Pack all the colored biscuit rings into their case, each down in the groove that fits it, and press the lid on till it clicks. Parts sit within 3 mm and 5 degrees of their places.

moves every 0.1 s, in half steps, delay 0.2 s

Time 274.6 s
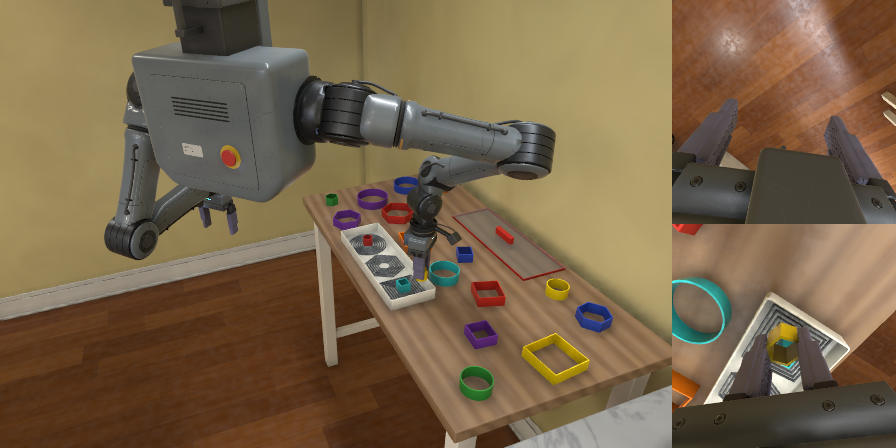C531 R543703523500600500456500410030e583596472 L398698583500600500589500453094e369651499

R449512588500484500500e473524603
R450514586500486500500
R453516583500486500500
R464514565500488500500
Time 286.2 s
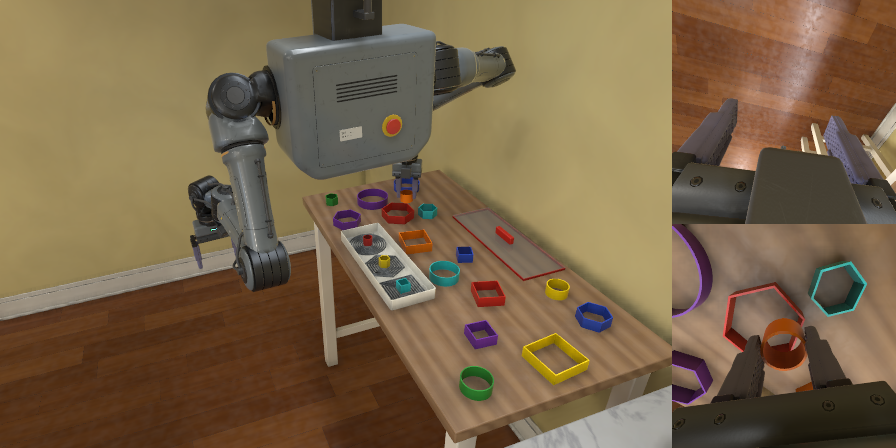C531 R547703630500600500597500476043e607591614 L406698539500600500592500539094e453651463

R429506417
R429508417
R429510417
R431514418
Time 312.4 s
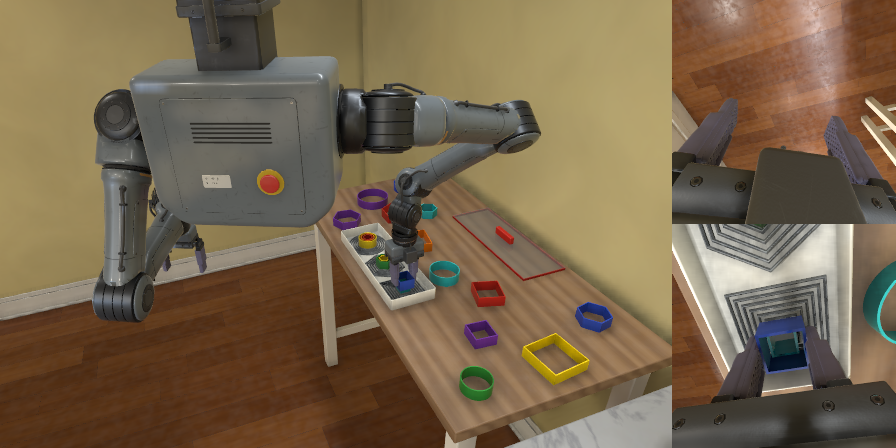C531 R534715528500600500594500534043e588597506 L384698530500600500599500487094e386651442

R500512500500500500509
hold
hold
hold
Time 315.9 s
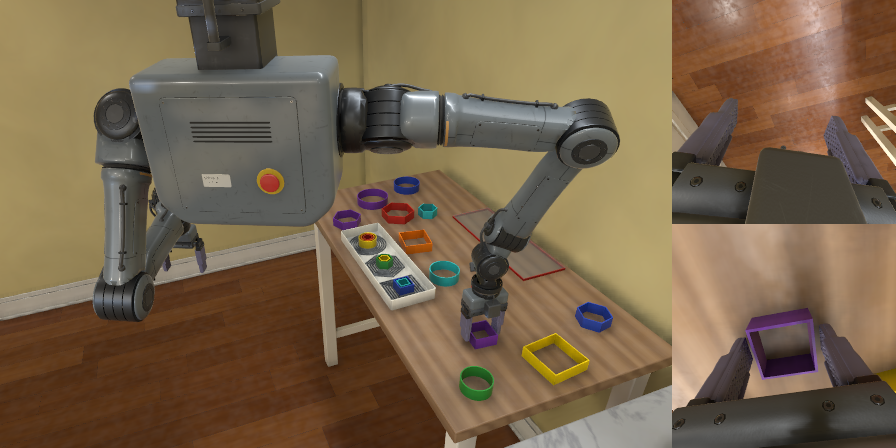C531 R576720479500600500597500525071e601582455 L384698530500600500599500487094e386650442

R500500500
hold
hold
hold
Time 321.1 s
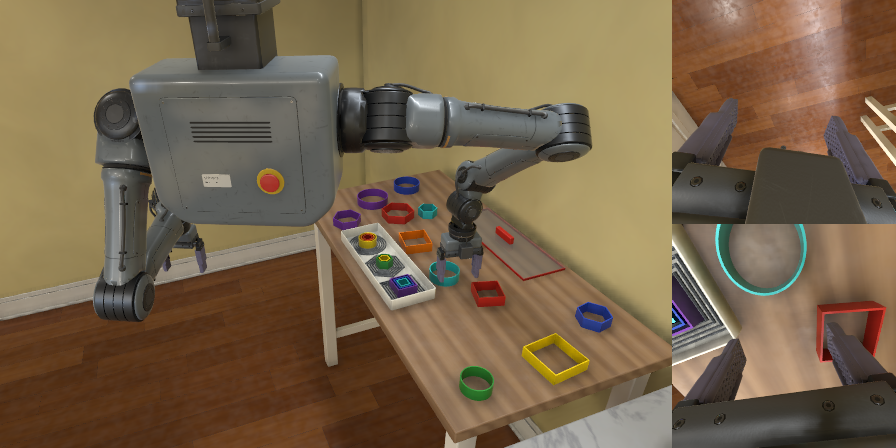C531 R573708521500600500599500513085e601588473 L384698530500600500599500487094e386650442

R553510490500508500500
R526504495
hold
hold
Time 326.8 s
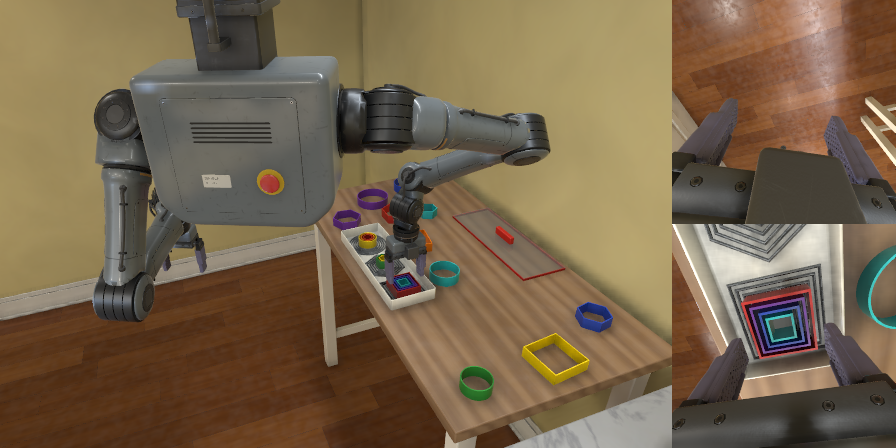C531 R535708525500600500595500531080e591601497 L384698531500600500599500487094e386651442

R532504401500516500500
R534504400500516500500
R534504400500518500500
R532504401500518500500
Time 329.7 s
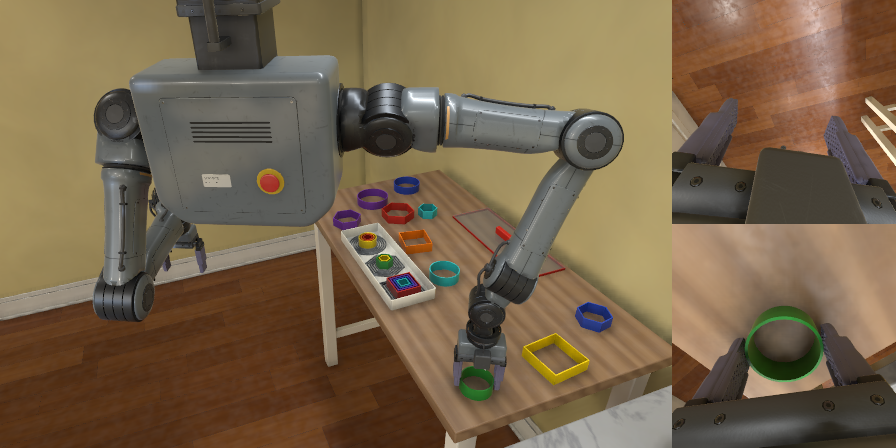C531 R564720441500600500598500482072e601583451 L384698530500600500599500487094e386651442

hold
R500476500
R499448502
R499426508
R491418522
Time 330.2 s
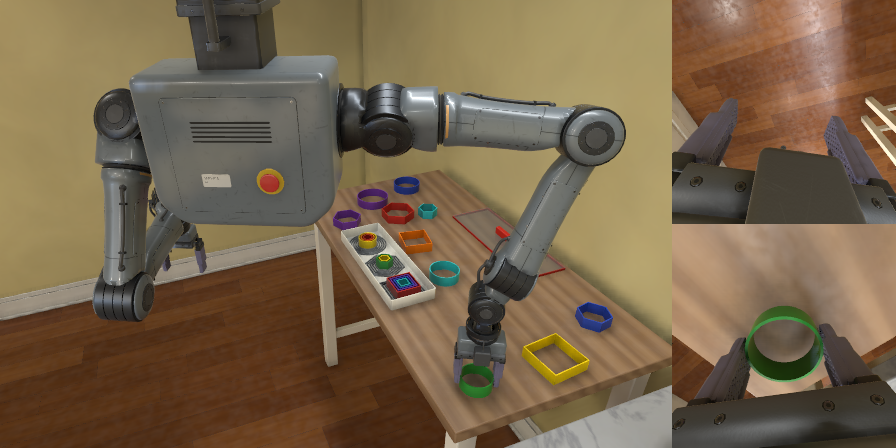C531 R564716441500600500598500482071e601581450 L384698530500600500599500487094e386651442

R482442553
R473474582500500500500
R467494597
R466500598
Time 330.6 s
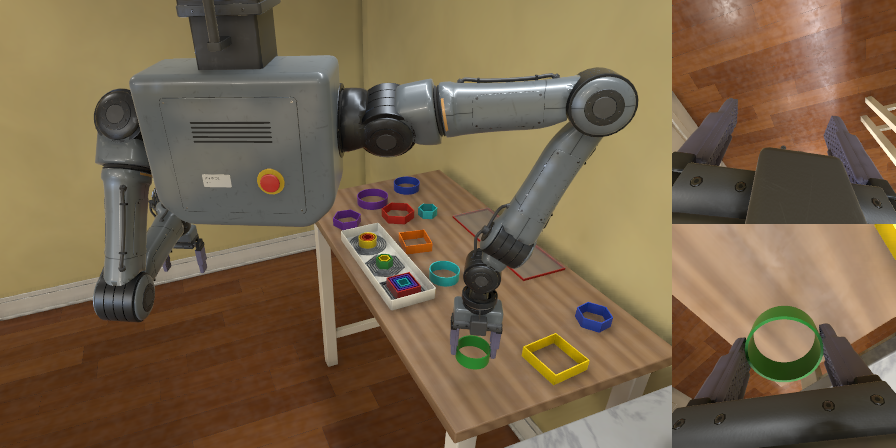C531 R561702449500600500598500482071e599565445 L384698530500600500599500487094e386651442

R466502598
R466502598
R466502598
R468502599
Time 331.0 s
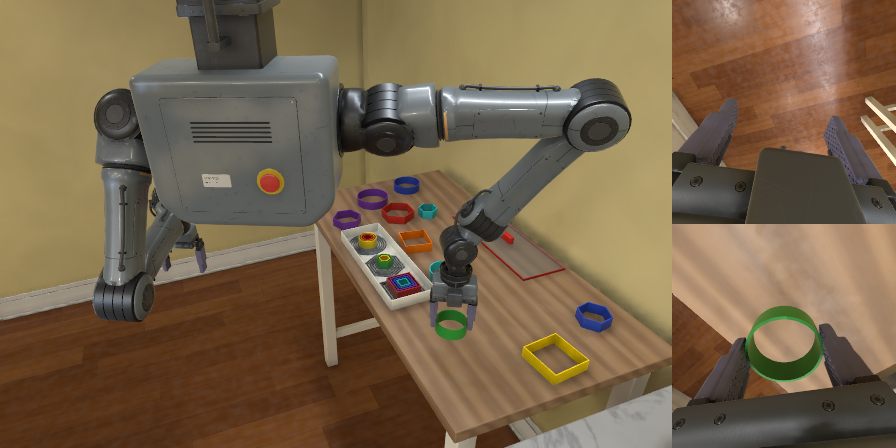C531 R554702471500600500598500482071e601572449 L384698530500600500599500487094e386651442

R468504599
R467504597
R467502597
R467502597e481556587
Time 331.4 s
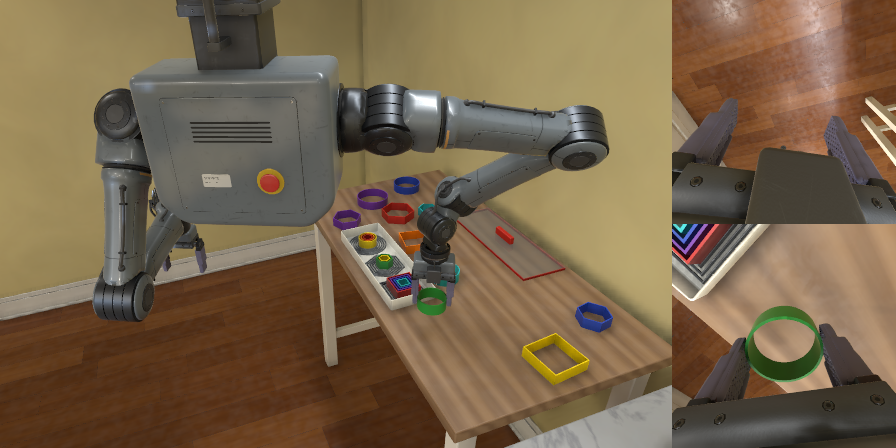C531 R546702494500600500598500482071e601587461 L384698530500600500599500487094e386651442

R467502597
R469502597
R468502595
R467502597
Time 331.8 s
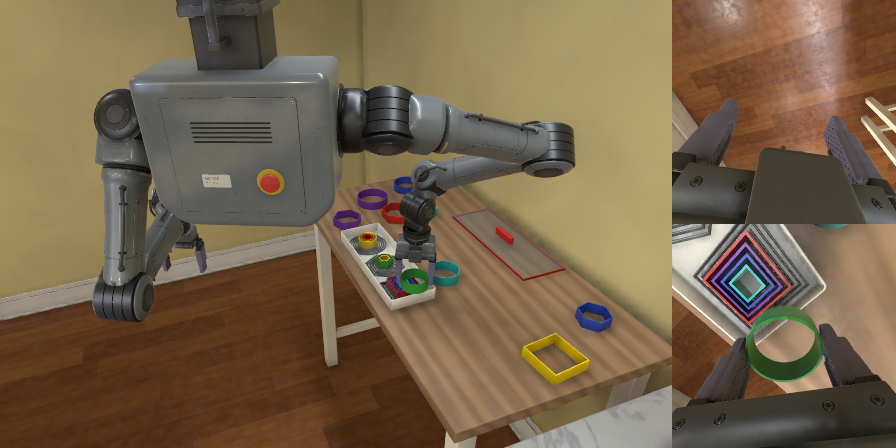C531 R539703516500600500598500482071e597599479 L384698530500600500599500487094e386651442

R466502598
R466502598
R467502597
R467502597e451506576
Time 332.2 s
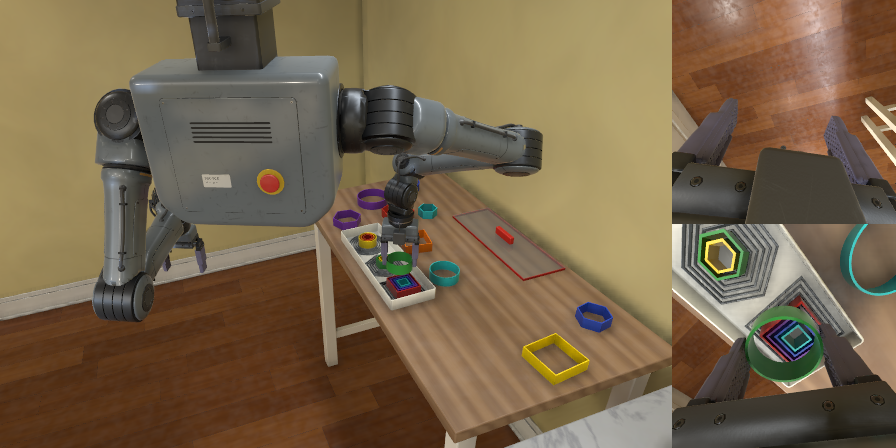C531 R531703537500600500598500482071e589607497 L384698530500600500599500487094e386651442

R467502597e449490581
R468502599e445490575
R469506597
R468510595
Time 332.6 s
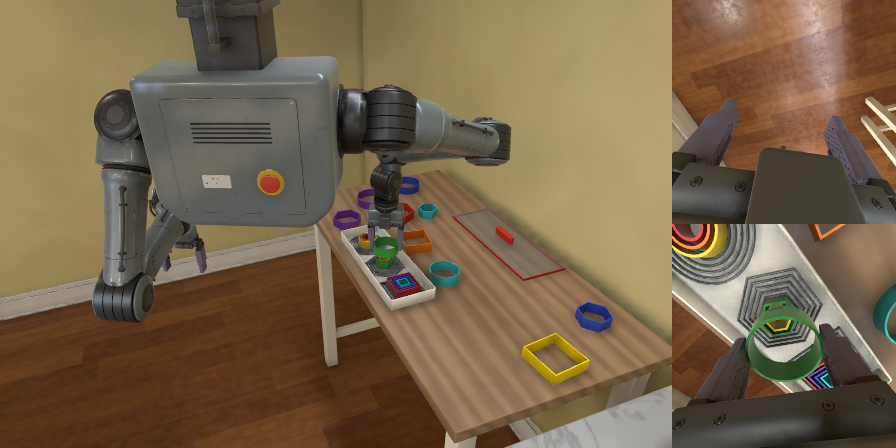C531 R523704559500600500598500482071e578609514 L384698530500600500599500487094e386651442

R468514595
R469516591
R476514572
R484510552
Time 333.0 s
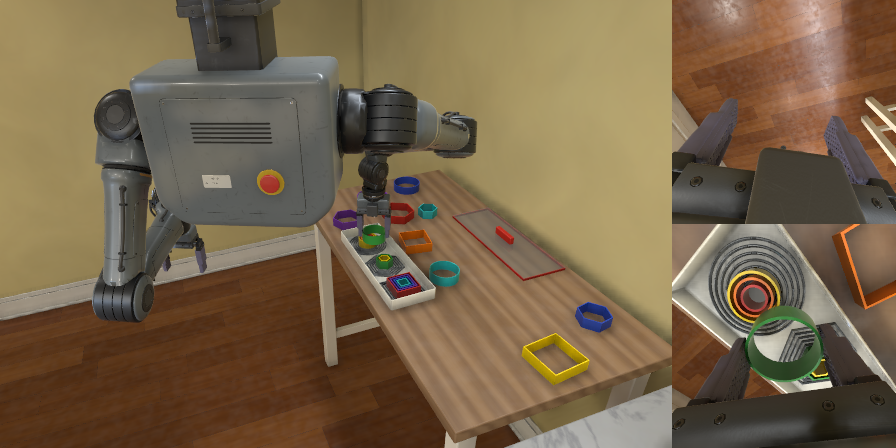C531 R515707583500600499598500482071e558610531 L384698530500600500599500487094e386651442

R494506526
hold
hold
hold
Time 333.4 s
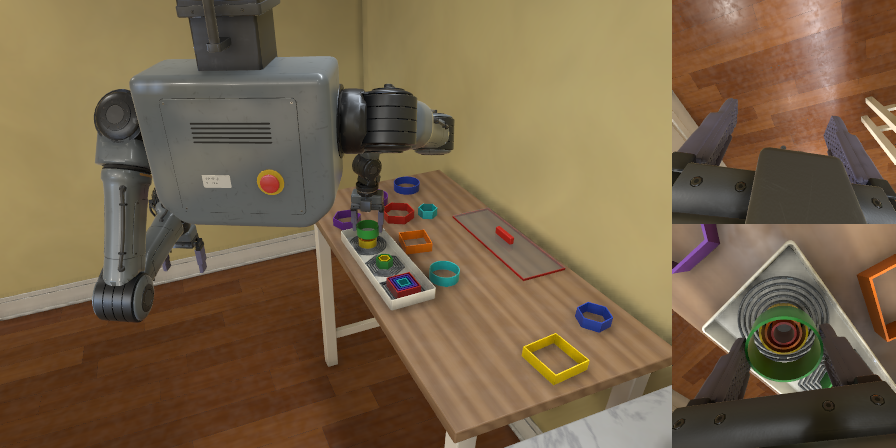C531 R513708590500600500598500482071e551610535 L384698530500600500599500487094e386651442

R500518500
R498534499
R497540497
R500536500
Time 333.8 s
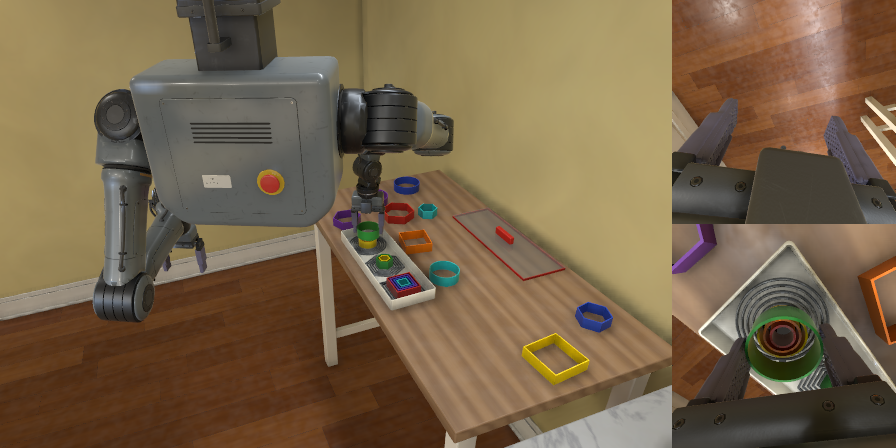C531 R513711590500600500598500482071e550610535 L384698530500600500599500487094e386651442

R501528503
R500520500500500500510
R500512500500500500508
R501508498
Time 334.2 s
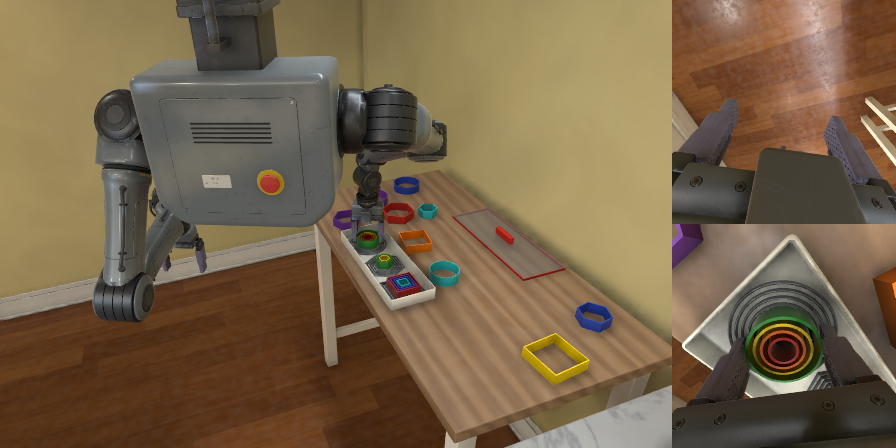C531 R513718590500600500598500482072e547614534 L384698530500600500599500487094e386651442

hold
hold
hold
hold
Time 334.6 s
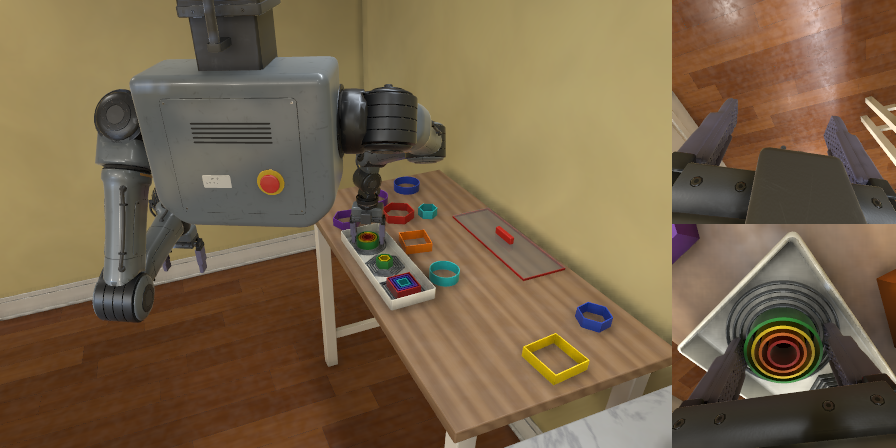C531 R513719589500600500598500482080e546615534 L384698530500600500599500487094e386651442

hold
R502478501
R502456501
R515442499500498500500
R531440497500494500514
R560460495500486500500
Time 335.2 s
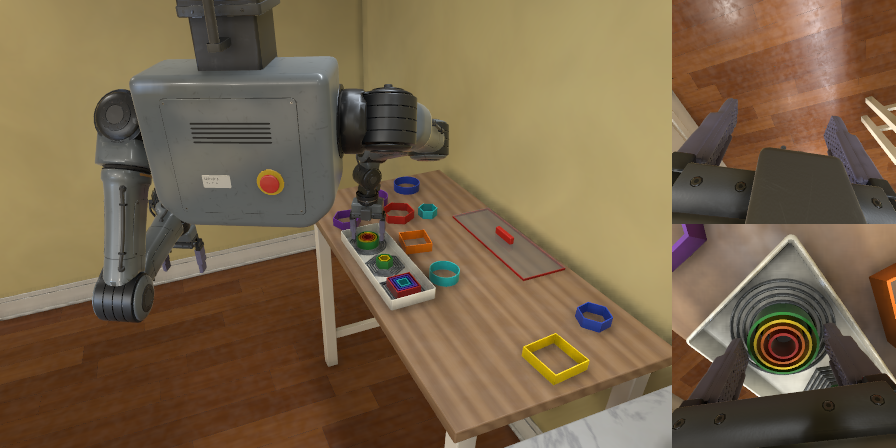C531 R513714589500600500598500482080e549612534 L384698530500600500599500487094e386651442

R582490493498478499500
R589508492498476499500
R589514492500476500500
R586518493500478500500
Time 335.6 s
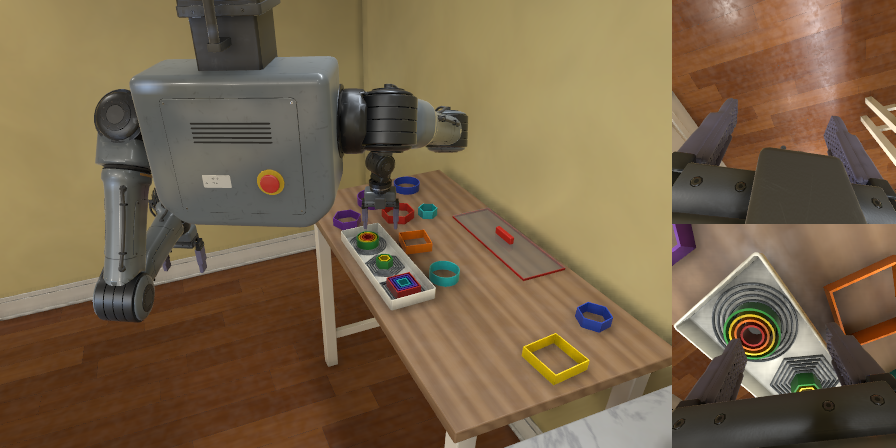C531 R525706589500600500600500492091e559607531 L384698530500600500599500487094e386651442

R582520493500480500500
R562518494500484500500
R545514496500490500500
R522506498500494500500
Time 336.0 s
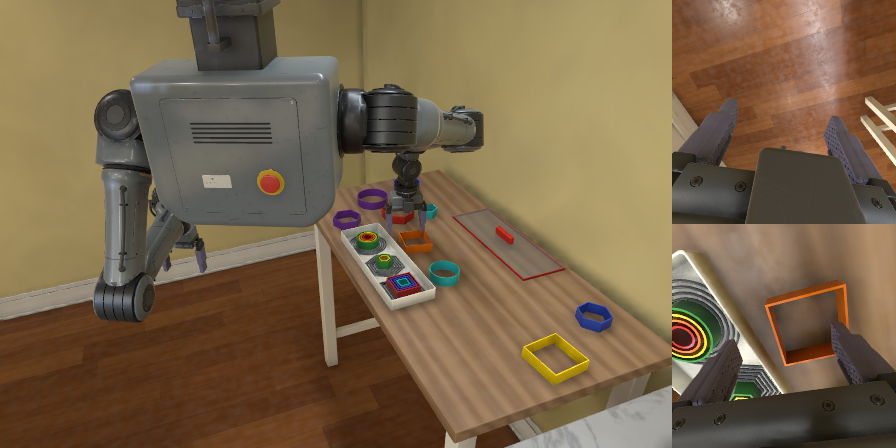C531 R544710587500600500600500509094e567606527 L384698530500600500599500487094e386651442

hold
hold
hold
R499516502
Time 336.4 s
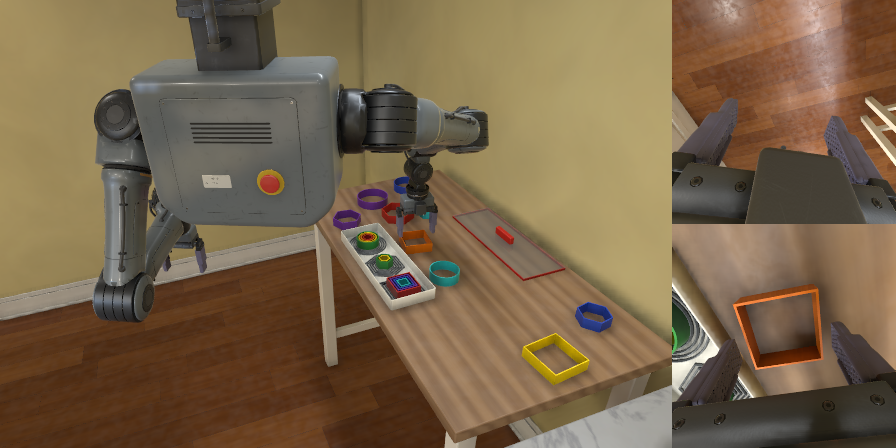C531 R551711586500600500599500515094e568605525 L384698530500600500599500487094e386651442

R499530502
R498534499
R497528501
R500520500
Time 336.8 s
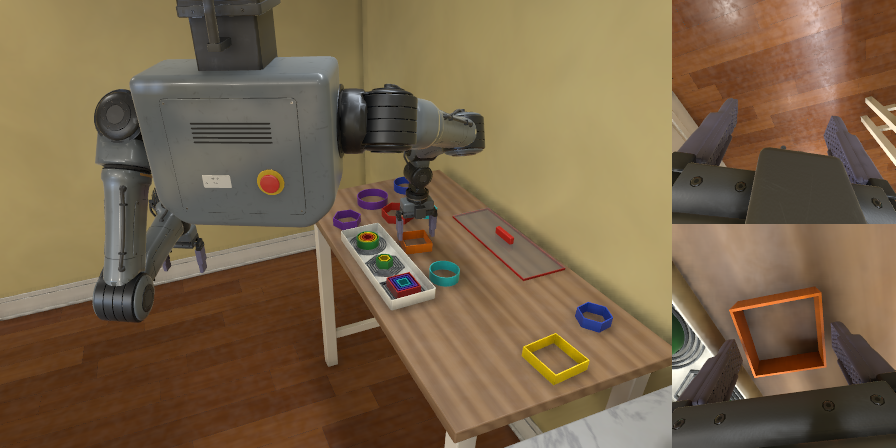C531 R550716587500600500599500515094e566607526 L384698530500600500599500487094e386651442

R500512500502500501488
R502506501
R502504501
hold
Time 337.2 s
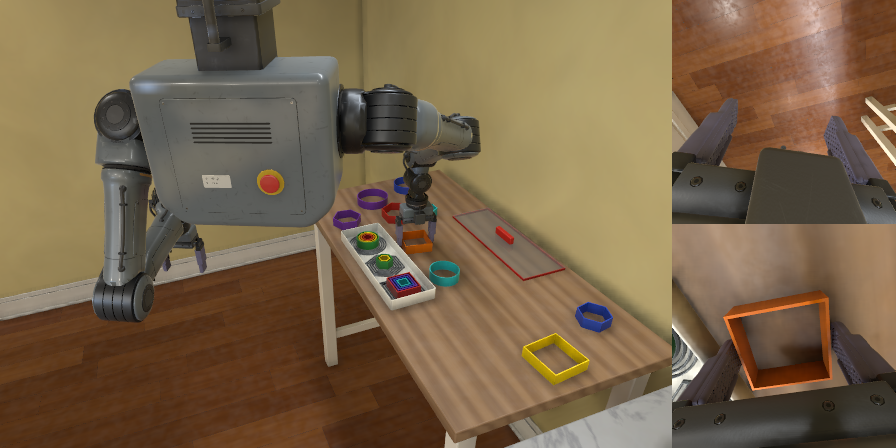C531 R550720587500600500599500515094e564610526 L384698530500600500599500487094e386651442

hold
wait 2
R498478499
R498454499
R500428496
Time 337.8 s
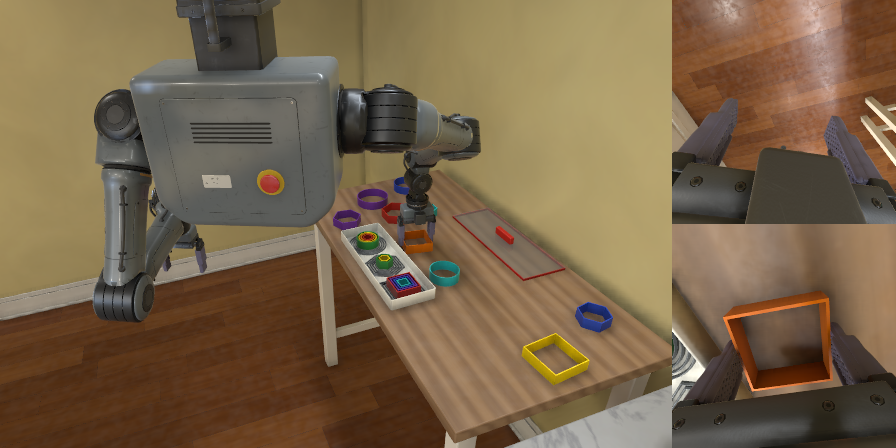C531 R551720587500600500599500515085e564610526 L384698530500600500599500487094e386651442

R495420481
R486442452498496499500
R479474421497492501500
R474496406499490502500e547490450
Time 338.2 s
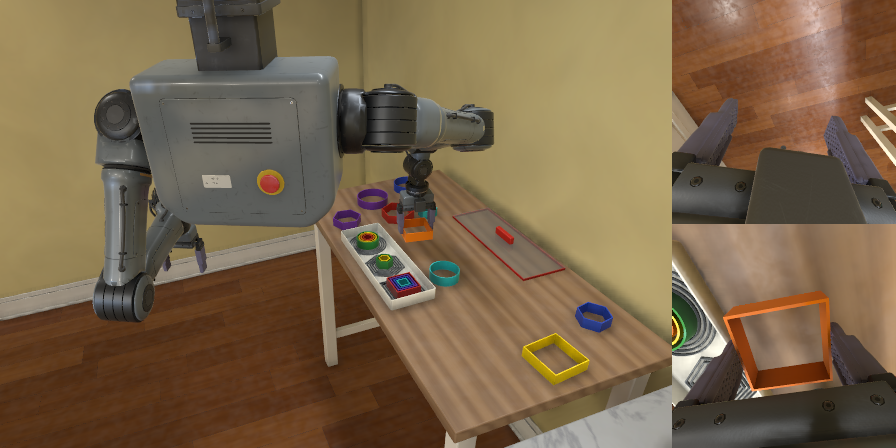C531 R550706585500600501599500515085e572603523 L384698531500600500599500487094e386651442

R472504406500490500500
R472506406500490500500
R472510406497490501500
R472512406497492501500
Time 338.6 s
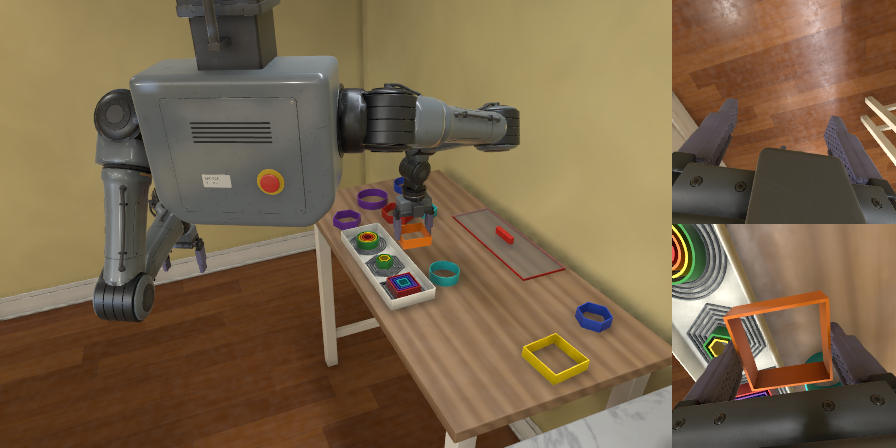C531 R545703566500600501598499522085e583600512 L384698530500600500599500487094e386651442

R473514408500492500500
R475516409500492500500
R476516413500492500500
R479514432500494500500
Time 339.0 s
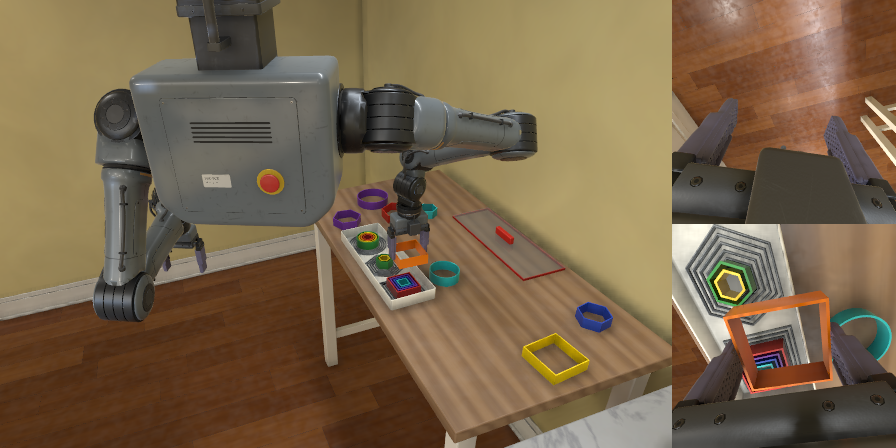C531 R539705545500600500596500528085e588602503 L384698530500600500599500487094e386651442

R486510452499494502500
R494504476
hold
R499500502
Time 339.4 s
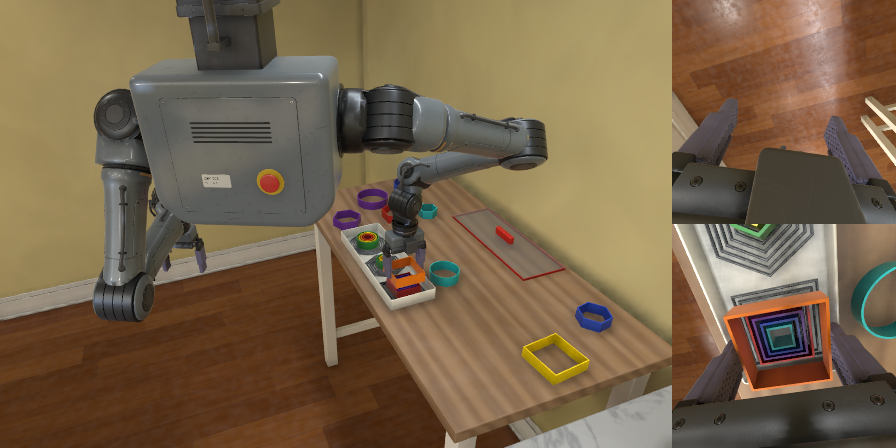C531 R534708529500600500594500533085e591603496 L384698530500600500599500487094e386651442

hold
hold
hold
R500518500
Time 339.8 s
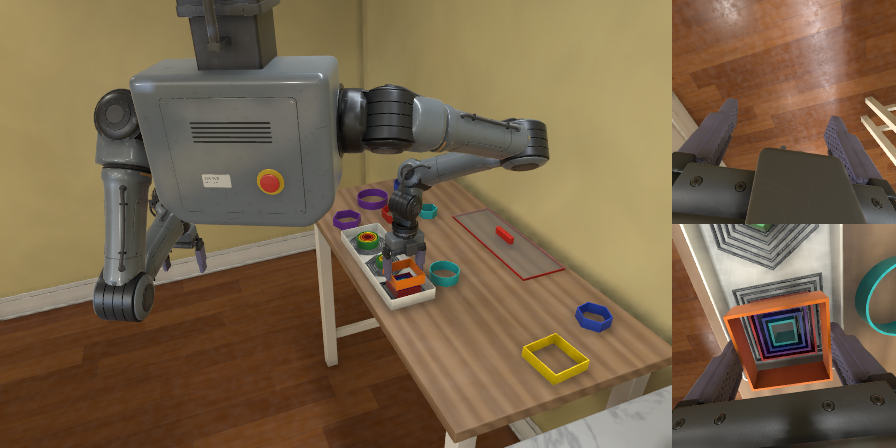C531 R534708528500600500594500534085e591603496 L384698530500600500599500487094e386651442

R500534500
R498538499e492512510
R500534500
R501528503
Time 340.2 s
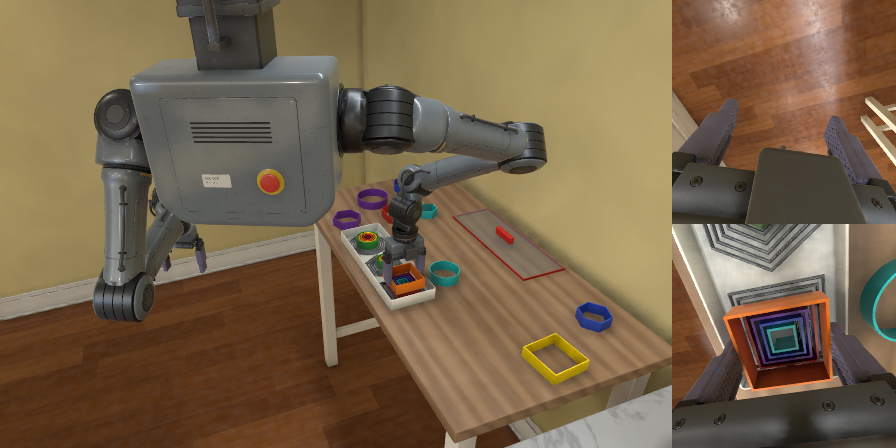C531 R534713529500600500594500534085e590605496 L384698530500600500599500487094e386651442

R498522499500500500510
hold
R500502500
hold
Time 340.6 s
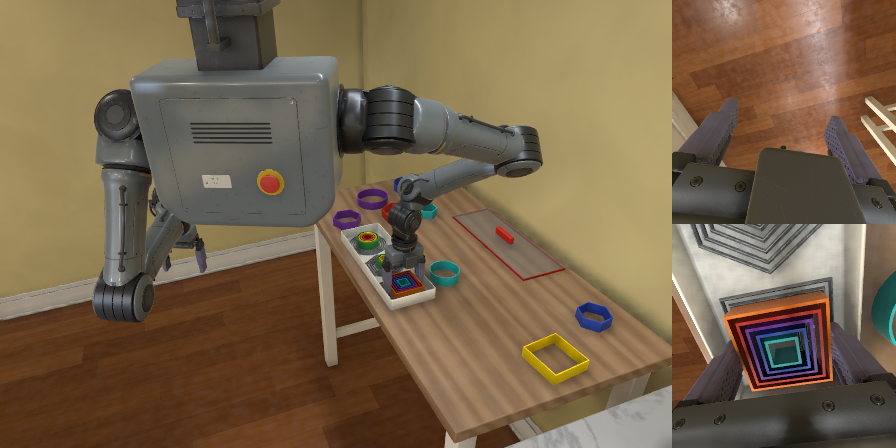C531 R534719528500600500594500534085e589608498 L384698530500600500599500487094e386651442

hold
hold
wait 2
R500476500
R503450497
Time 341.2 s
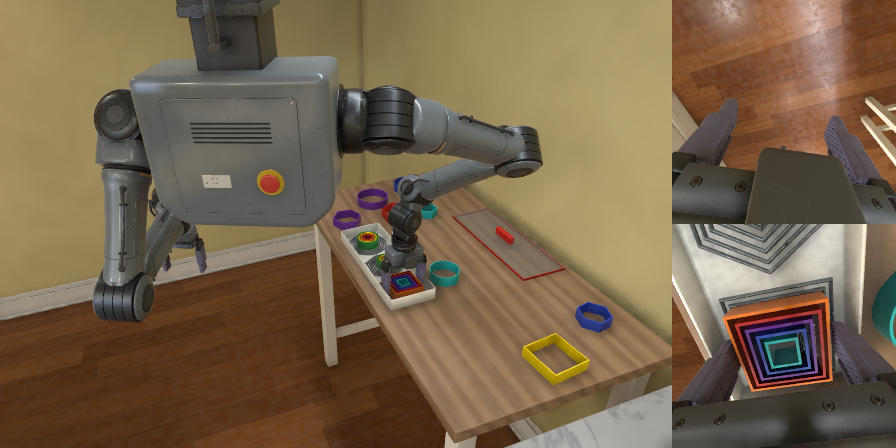C531 R534719529500600500594500534094e588608498 L384698530500600500599500487094e386651442

R522436483
R540440462500498500470
R560464444
R573490434498498499500
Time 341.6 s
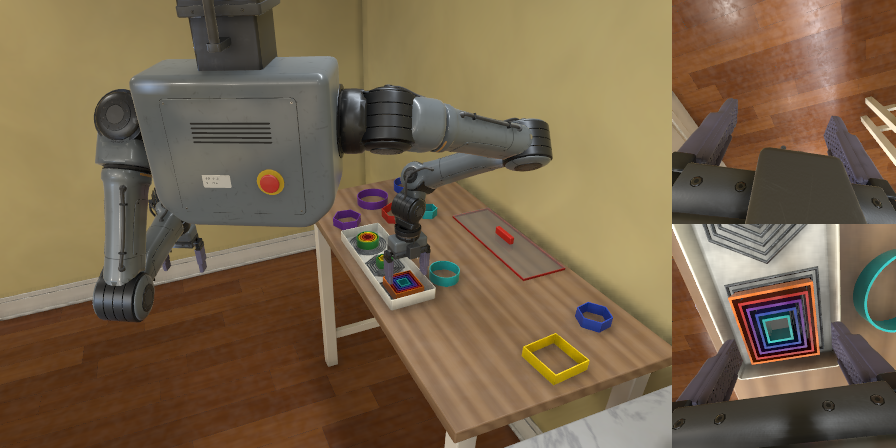C531 R537708526500600500594500534094e592603494 L384698531500600500599500487094e386651442

R578502427498498499500
R577504429500498500500
R576504426500498500500
R577502429500498500500
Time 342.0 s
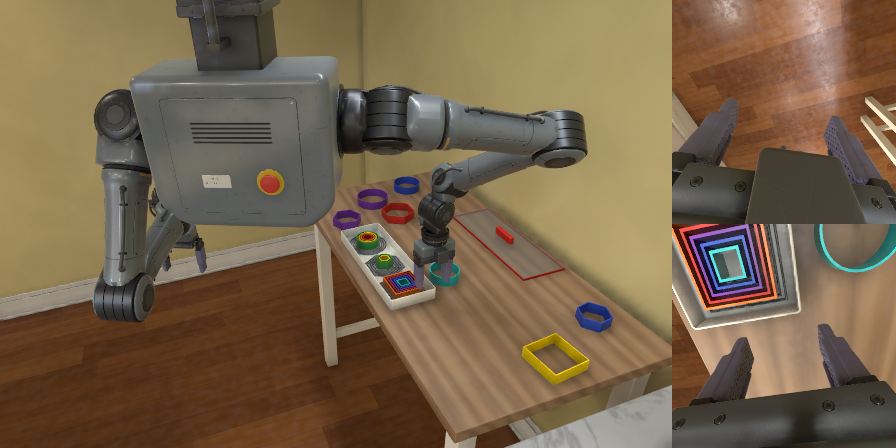C531 R553705511500600500594500535064e600593475 L384698530500600500599500487094e386651442

R577502429500496500500
R577504429
R577504429500498500500
R579502430
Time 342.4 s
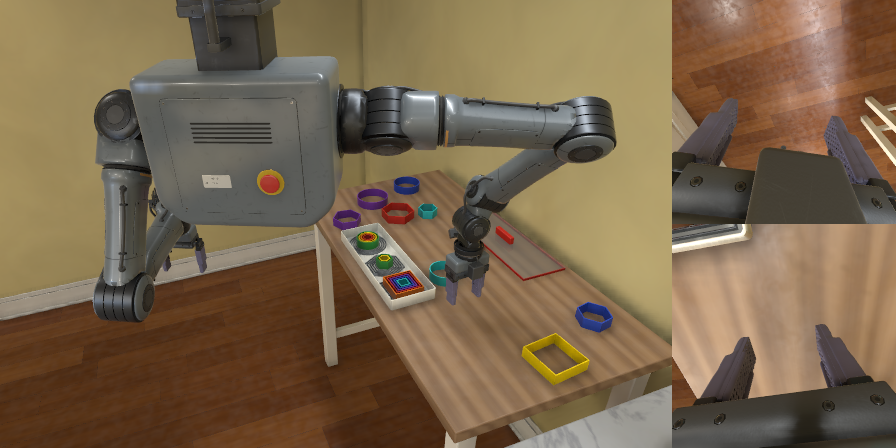C531 R570706495500600500593500538064e602581457 L384698530500600500599500487094e386651442

R577502429500498500500e490464453
R578504427500496500500e489470457
R577508429
R577512429
